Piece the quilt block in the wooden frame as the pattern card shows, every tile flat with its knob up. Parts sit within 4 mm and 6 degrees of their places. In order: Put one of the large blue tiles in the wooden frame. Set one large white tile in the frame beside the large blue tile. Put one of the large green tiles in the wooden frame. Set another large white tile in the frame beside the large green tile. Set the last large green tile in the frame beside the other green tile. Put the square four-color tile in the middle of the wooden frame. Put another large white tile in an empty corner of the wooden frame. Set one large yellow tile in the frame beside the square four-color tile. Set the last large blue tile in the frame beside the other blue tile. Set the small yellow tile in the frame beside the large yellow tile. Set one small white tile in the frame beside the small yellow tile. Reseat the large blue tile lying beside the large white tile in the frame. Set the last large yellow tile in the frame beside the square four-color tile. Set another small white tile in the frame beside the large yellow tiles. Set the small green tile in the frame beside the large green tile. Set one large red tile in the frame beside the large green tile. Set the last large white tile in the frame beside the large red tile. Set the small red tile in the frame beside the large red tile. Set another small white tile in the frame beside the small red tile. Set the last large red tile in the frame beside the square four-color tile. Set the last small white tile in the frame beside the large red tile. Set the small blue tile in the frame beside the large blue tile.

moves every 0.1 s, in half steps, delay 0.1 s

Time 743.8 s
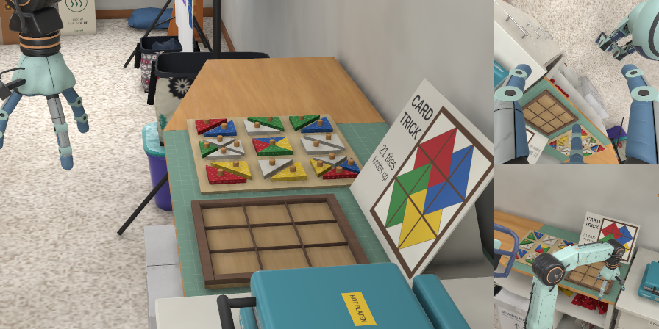C525 R424627550500600500448500586142t500418647i571541647m429541647e345556585

hold
R500494500
R502478500e500480500
R502460502e500458498
R504452502e498446498
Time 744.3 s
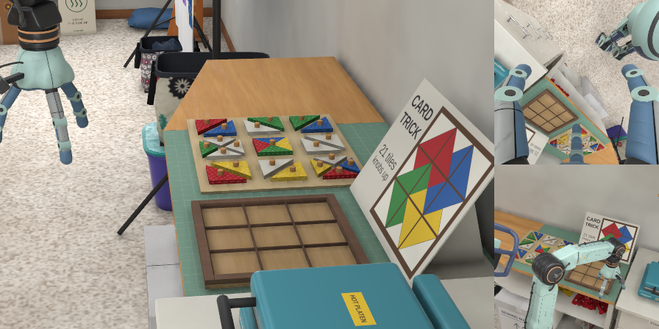C525 R424623550500600500448500586142t500418647i571541647m429541647e345554585

R502456502500500500500e498448498
R500464500e498450496
R498484498e500464496
R498498498
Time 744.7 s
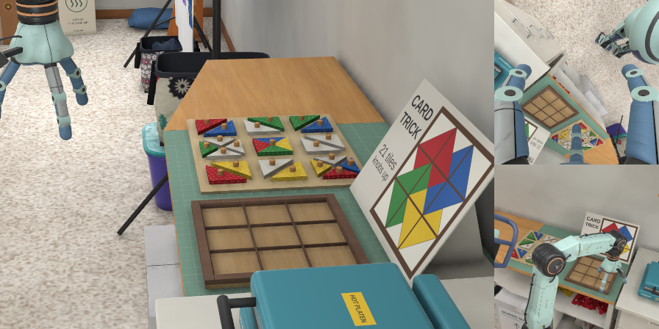C525 R425614550501600501448500586142t500418647i571541647m429541647e345543585

hold
hold
R498496500500500500500
R502498502
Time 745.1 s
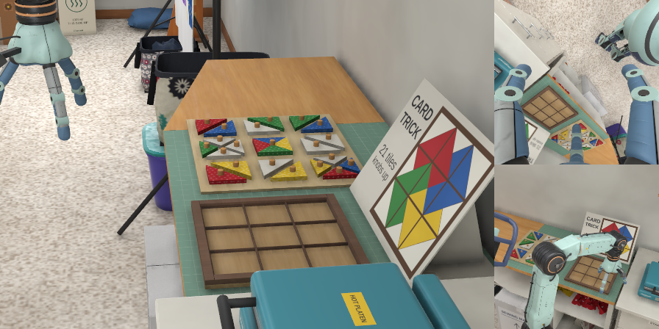C525 R424614550500600501448500586142t500418647i571541647m429541647e345541584

B503501498
B511504491
B522508481
B534511470
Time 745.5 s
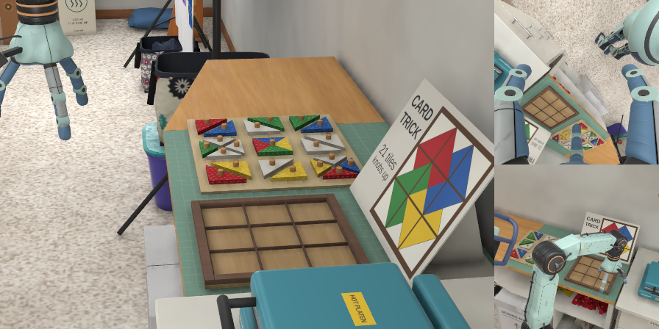C525 R425614550500600501450499586142t500418647i571541647m429541647e347541586

B545514462
B553517455
B557518452
B559518449
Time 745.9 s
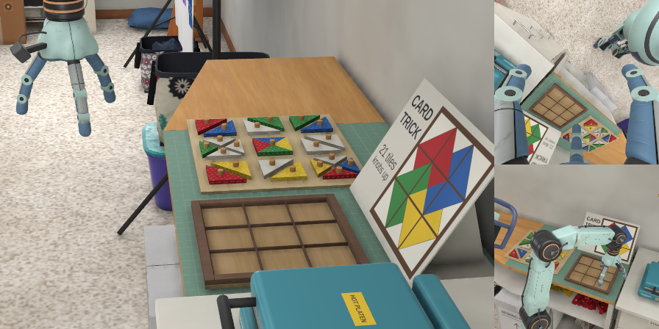C525 R435614555500600501461500592142t500418647i571541647m429541647e359541598

B560518448
B559518449
B554517454
B547515460
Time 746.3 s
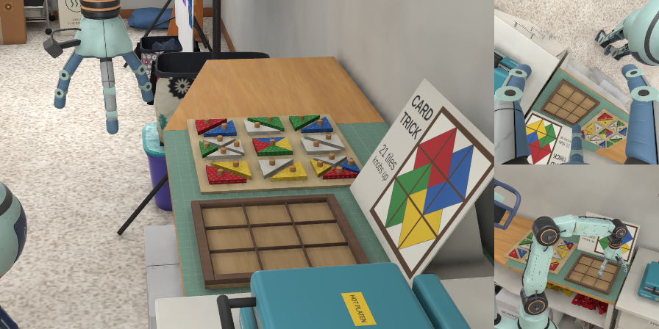C525 R448614560500600500475500597142t500418647i571541647m429541647e380541613

B538512467
B528509475
B516506485
hold
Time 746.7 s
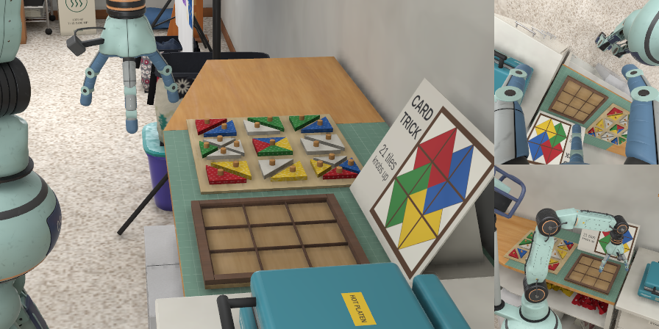C525 R456615561500600500484500599142t500418647i571541647m429541647e394541621

hold
hold
hold
hold
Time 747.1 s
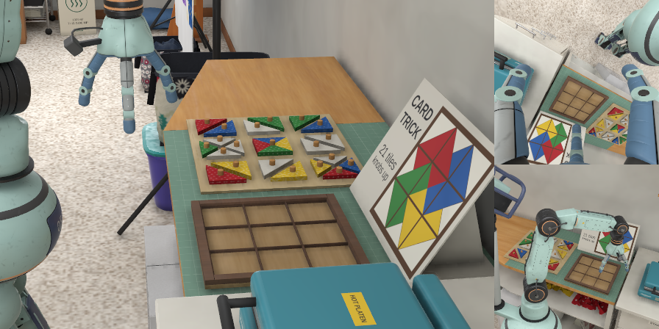C525 R455614560500600500485500599142t500418647i571541647m429541647e395541622

hold
hold
R500502504t500502500i498499500m502499500
R502506512t500512500i490494500m510494500
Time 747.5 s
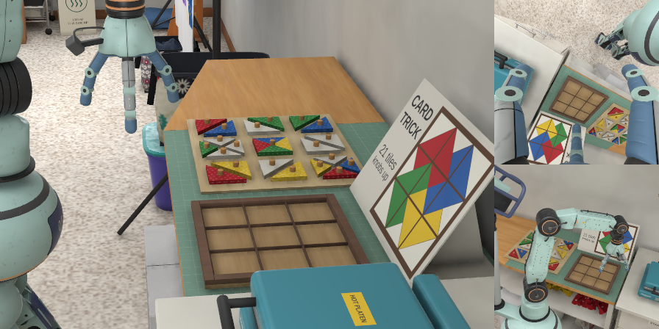C525 R455614560500600500485500599142t500418647i571541647m429541647e395541622

R506510532i490494500m510494500
R509516554t500510500i491495500m509495500
R513520580t500507499i491495499m509495499
R515524600t500506500i491495500m509495500
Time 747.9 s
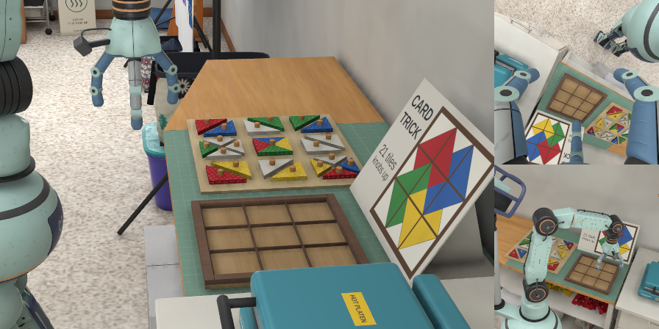C525 R457617569500600500485500599122t500431647i560534647m440534647e393541625

R517530612t500505500i491495500m509495500
R519534616t500506500i490494500m510494500
R522538618t500507500i490494500m510494500
R522542618t500508500i490494500m510494500
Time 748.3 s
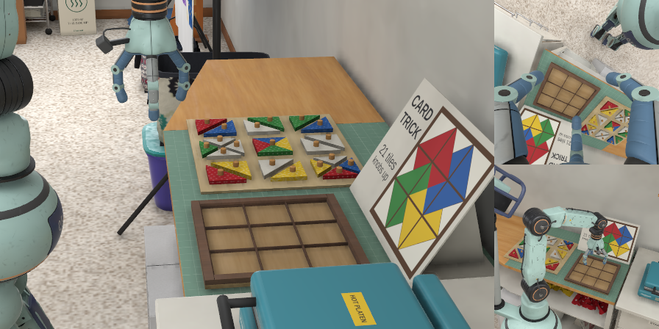C525 R461624594500600499485501599100t500438647i549528647m451528647e387540631

R520546620t500508500i490494500m510494500
R520546622t500508500i490494500m510494500
R520548620t500508500i489494500m511494500
R522552618t500508500i489494500m511494500
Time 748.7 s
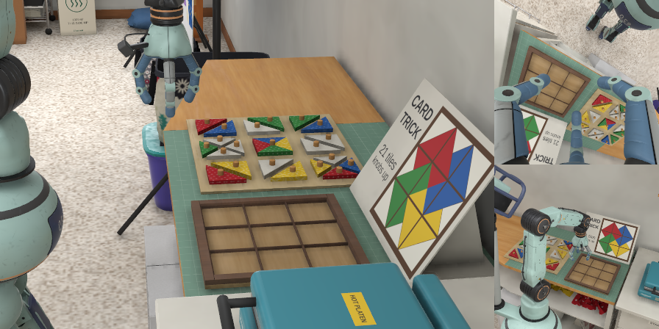C525 R465634619500600499485501599076t500448647i537521647m463521647e385539631

R522556620t500511500i489494500m511494500
R522556620t500512500i489494500m511494500
R520556620t500512500i489494500m511494500
R522558622t500512500i493496500m507496500
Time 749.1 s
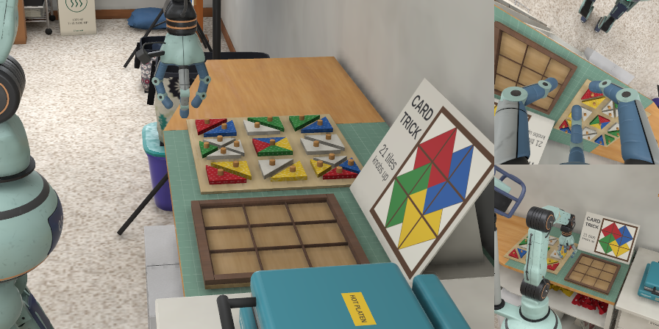C525 R470646645500600499485501599049t500460647i525514647m475514647e394541632

R522558620t500512500i495497500m505497500
R522558620t500513500i496498500m504498500
R522556620t500504500i498498499m503498499
R520556622t500506497i489494495m511494495
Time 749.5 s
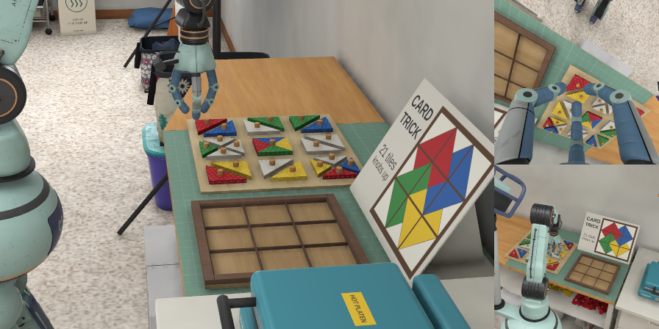C525 R474658671499600499485501599029t500475647i518511647m482511647e409545640

R520554620t500505500i499499500m501499500
R522554618t500508498i492495497m508495497
R522554618t500514495i486492492m514492492
R522552620t500500501i503502501m496502501
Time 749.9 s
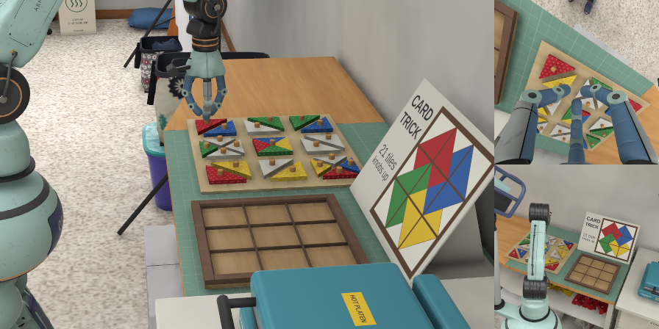C525 R479670697499600499485501599015t500482645i512507645m488507645e422554655

R522548620
R522544620
R522542620
R521538616
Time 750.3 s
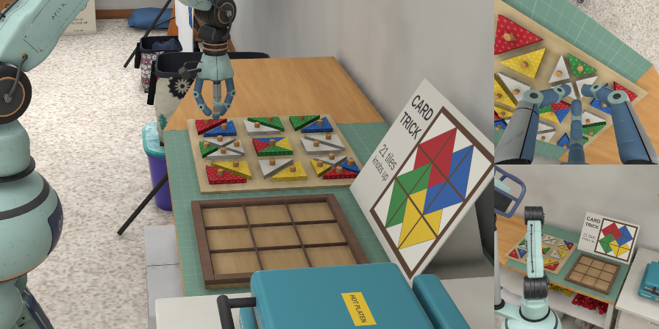C525 R483680723499600499485501599021t500481647i515509646m484509646e431567671

R519534608
R517532598
R515526574
R511520552
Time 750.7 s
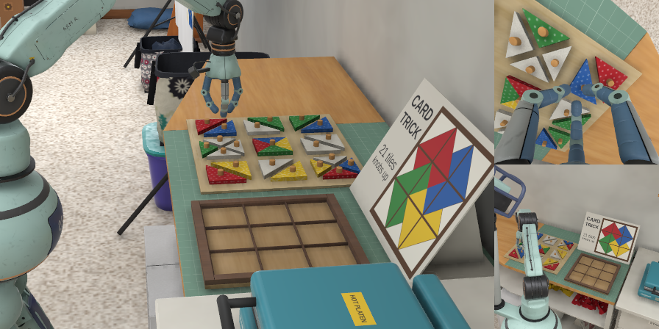C525 R487687745499600499485501599023t500481647i516509646m483509646e435585686

R508514530
R504510514
R502506504
R500506502
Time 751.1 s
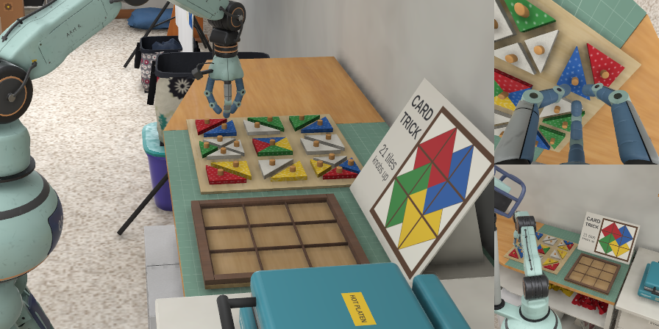C525 R488689751500600500485500599023t500481647i516509646m483509646e436592691

R500506500
R500506500
hold
hold
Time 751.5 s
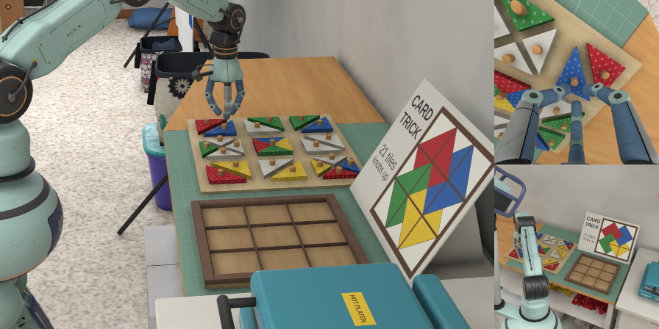C525 R488690751500600500485500599023t500481647i516509646m483509646e436593691

hold
R500500496
R498504494
R498508492
R498512492
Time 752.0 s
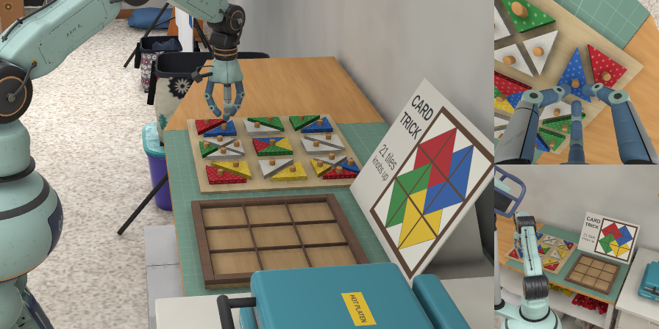C525 R488691750500600500485500599023t500481647i516509646m483509646e437592691

R498516494
R498520496
R500522498
R500522500
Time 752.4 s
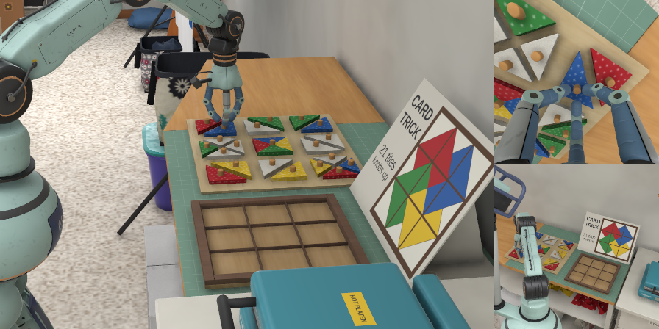C525 R488695749500600500485500599023t500481647i516509646m483509646e437593691

R500518500
R500510500t500506500i497498501m504498501
R500504500
Ri496498500m504498500
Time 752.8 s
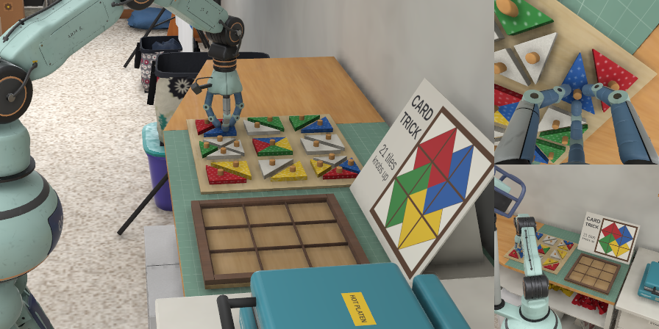C525 R488698749500600500485500599020t500483647i515509647m484509647e437595691

Rt500506500i495497500m505497500
Rt500505500i495497500m505497500
Rt500501500i495497500m505497500
R500504500t500504498i495497498m504498498
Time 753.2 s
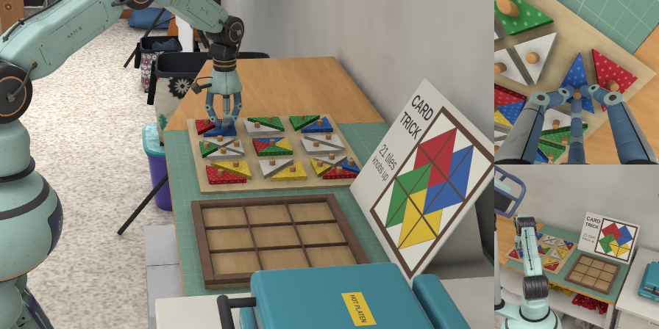C525 R488698749500600500485500599011t500488648i512507648m488507648e437595691

Rt500510495i488493493m511494493
Rt500516492i482490488m518491488
Rt500517491i481489487m520490487
R500500500
R500490500t500515491
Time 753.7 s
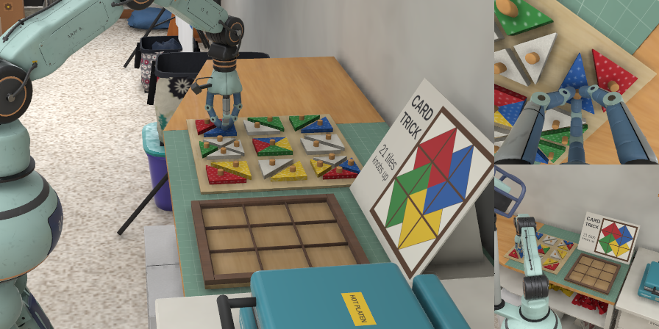C525 R488698749500600500485500599008t500489647i511506647m489506647e437595691

R500476500
R502458496500502500500
R504450488500506500500
R512454468500518500500
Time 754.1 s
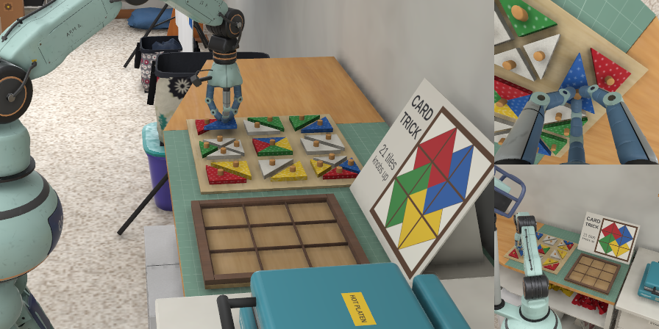C525 R488691749500600500486500599008t500490646i511506647m489506647e437592690

R519468446500532500500
R529482420500548500500
R535494402500558500500
R541498389500564500500
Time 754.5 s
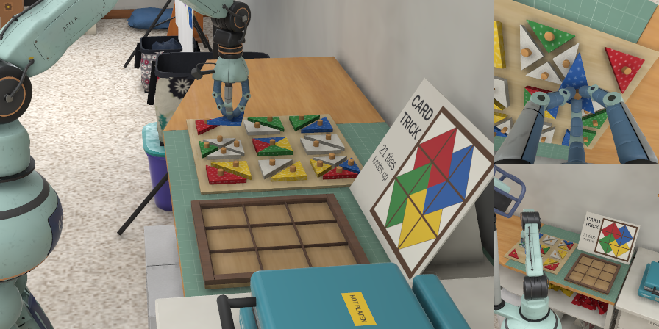C525 R493686735500600501514499599008t500490646i511506647m489506647e437583682

R542500381500570500500
R542500381498570502500
R542500383498570502500
R542500381498570500500
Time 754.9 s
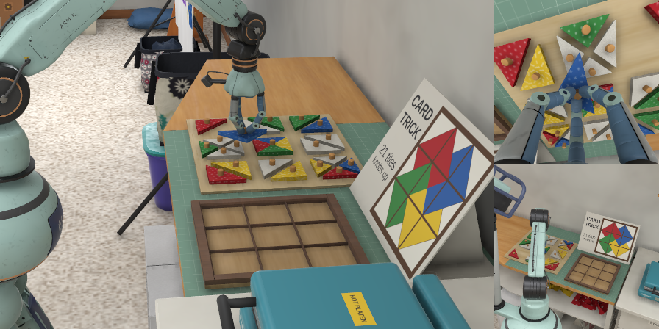C525 R502686709500600500562500578008t500490646i511506647m489506647e441576670

R540500381500570500500
R540500383500570500500
R542500381498570500500
R542500383498568500500
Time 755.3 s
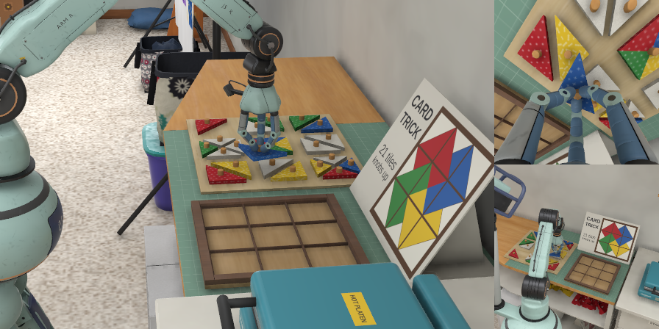C525 R511686683500600501593500536008t500490646i511506647m489506647e445573657

R542500381498570500500
R540500383498570500500
R540500383500570500500
R542500381500570498500
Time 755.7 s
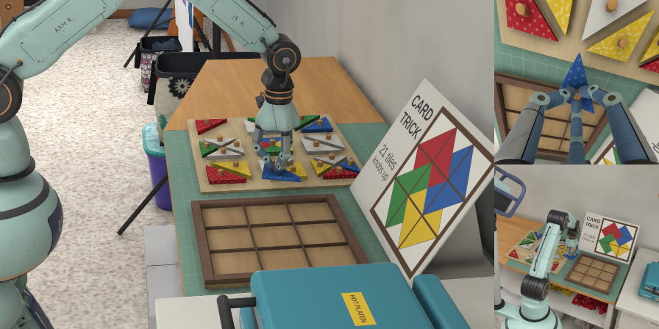C525 R520686657499600500599501483008t500490646i511506647m489506647e449574645

R542500381498570498500
R542500383498568500500
R542500381498570500500
R542502379498570500500
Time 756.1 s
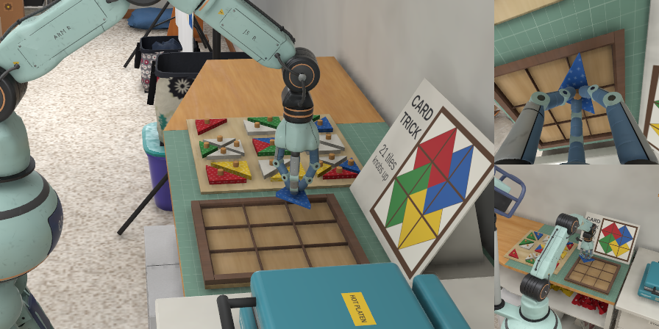C525 R529685631500600500576501435008t500490646i511506647m489506647e454578633

R540502383500568500500
R539504393500564498500t500514493i481489487m519489487
R533506406498556498500
R525512426498544500500
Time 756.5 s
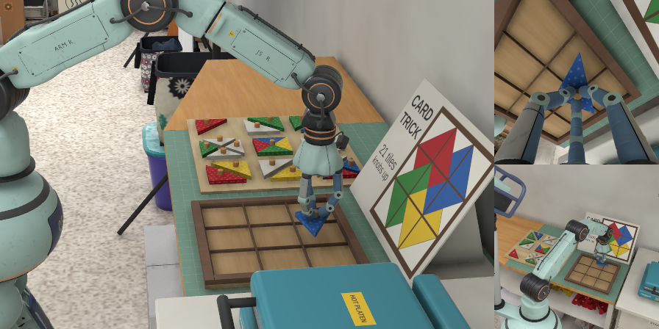C525 R537686607500600501535501406008t500490646i511506647m489506647e459586620

R519520448498530500500
R512524472498516498500
R506526488500508498500
R502518496
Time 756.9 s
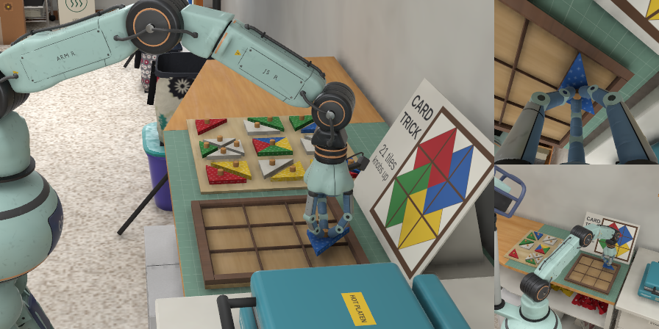C525 R541690597500600500516500401008t500489647i511506647m489506647e462595614

R500512500
R500506500
R500504500
hold
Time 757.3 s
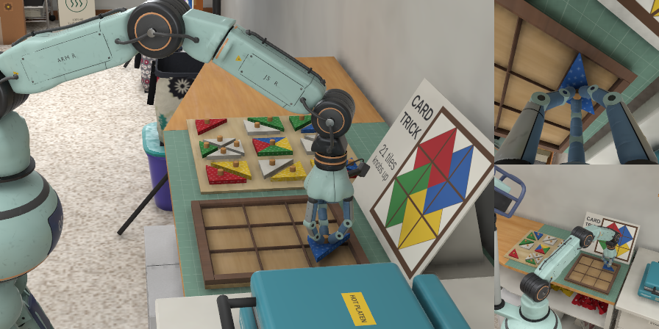C525 R541693596500600500515500401008t500489647i511506647m489506647e463596614

hold
R496502498
R494504496
R494506496
R496506496
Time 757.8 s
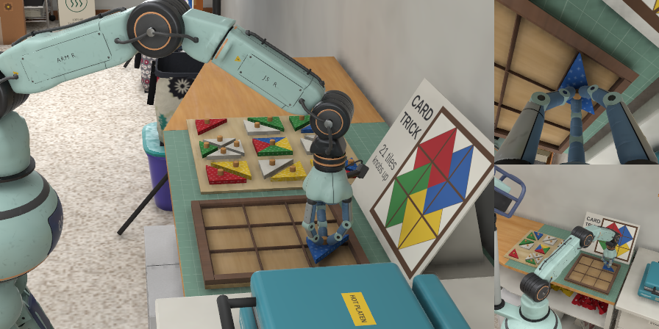C525 R540694596500600500515500401008t500489647i511506647m489506647e463596613

R498508498
R500510500
R500512500
R500512500
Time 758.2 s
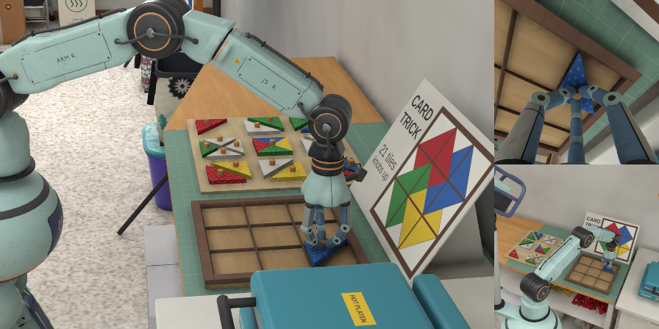C525 R540695596500600500515500401008t500489647i511506647m489506647e463597613

R498512502
R498510502
hold
hold
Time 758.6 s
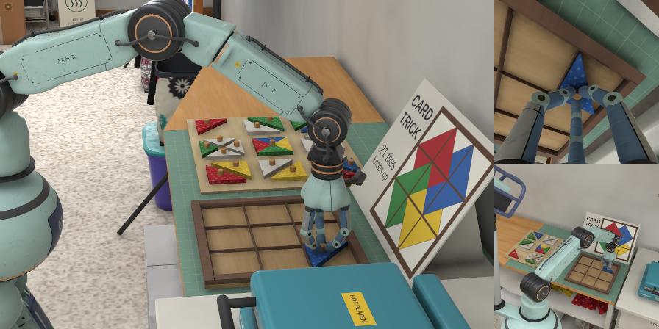C525 R540697596500600500515500401008t500489647i511506647m489506647e463597613

R500502500t500514492i481488487m520491487
R500498500
hold
R500500498
R500504498
R500506500
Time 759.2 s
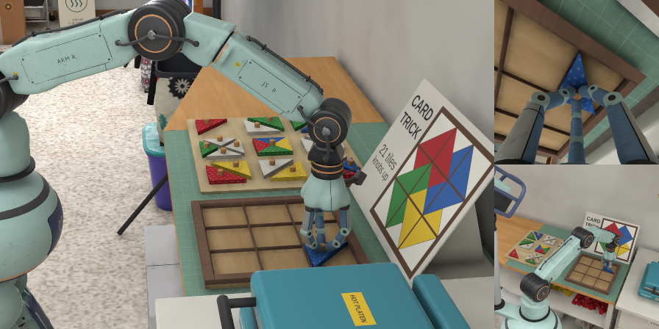C525 R540697596500600500515500401008t500489647i511506647m489506646e463597613

R500506500
hold
hold
R500500500
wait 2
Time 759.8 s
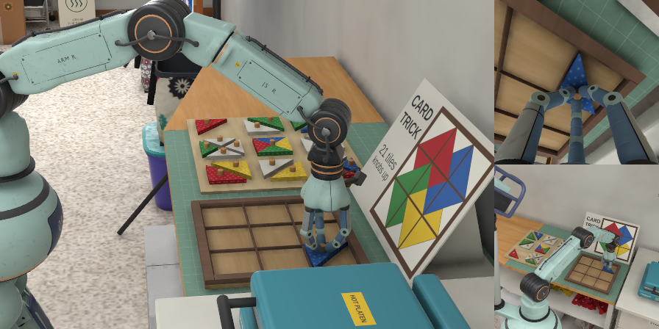C525 R540697595500600500515500401008t500489646i511506647m489506646e463597613

hold
R500502500t500509496i488493493m512494493
R500504500t500501499i498499499m502499499
Rt500498500i501501500m499501500
R500506500t500496500i503502500m497502500
Rt500493500i506503500m494504500
Rt500492500i507504500m493504500
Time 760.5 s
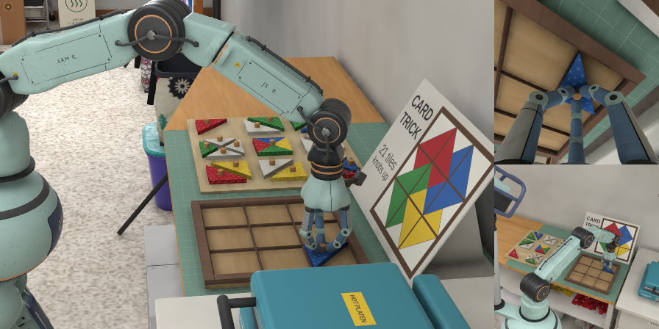C525 R540697595500600500515500401012t500487646i512507646m488507646e463597613

R500504500t500491500i507504500m493504500
Rt500492501m494504501
Ri504503501
R500502500t500499500i499500500m500501500
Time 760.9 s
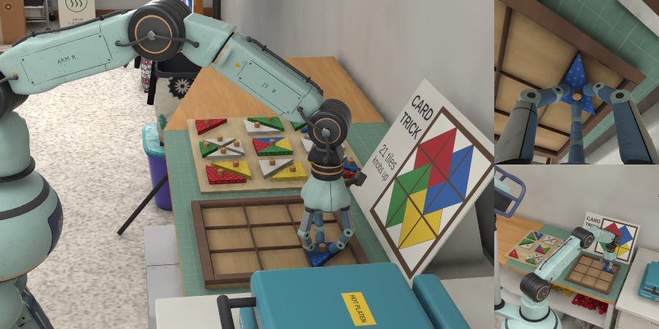C525 R540697595500600500515500401026t500479646i518510646m482510646e463598613

R500498500t500507497i491495496m509495496
R500490500t500513495i484490492m516491492
R500476502t500514494i483490491m517490491
R498466506
R496462518t500491505i510506506m490506506
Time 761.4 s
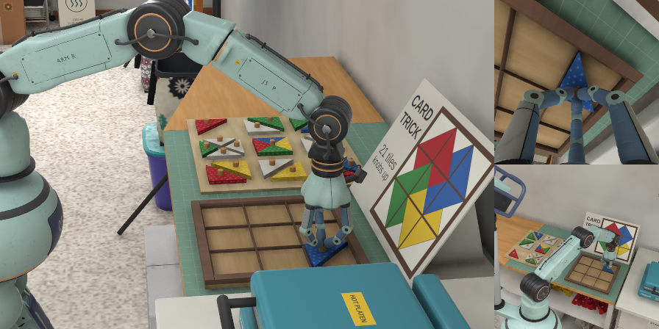C525 R540695596500600500515500401001t500489642i507503640m493504640e463596613

R492468538m489507507
R487478562i510507506
R483490588
R479496608
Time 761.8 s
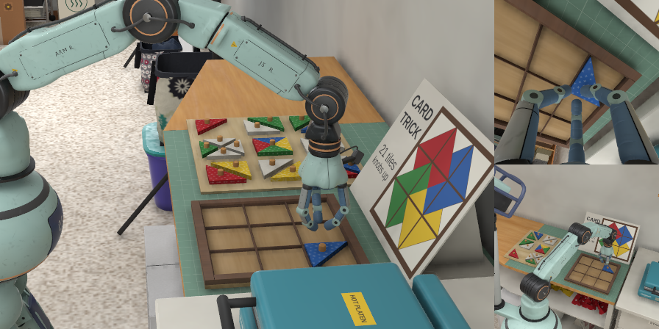C525 R538688604500600500515500401020t500481646i515508646m485509646e460589618

R476500620
R476500622
R476500622
R476500620
